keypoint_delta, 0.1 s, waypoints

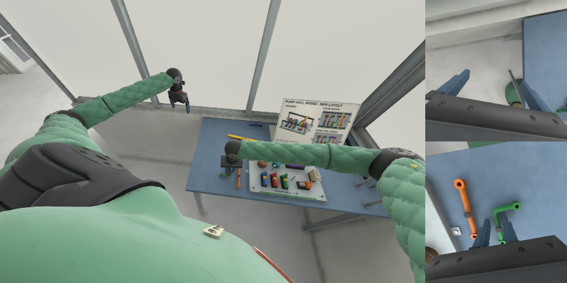R 97 731 370, 0 100 0, -100 0 4, 25. L -205 583 731, 0 100 0, 86 0 -50, 110. Base. Camera 753, 0 78 62, 100 0 0

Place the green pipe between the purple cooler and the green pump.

R499506500476500502526501500 L500500500500500500500500500 B500500500
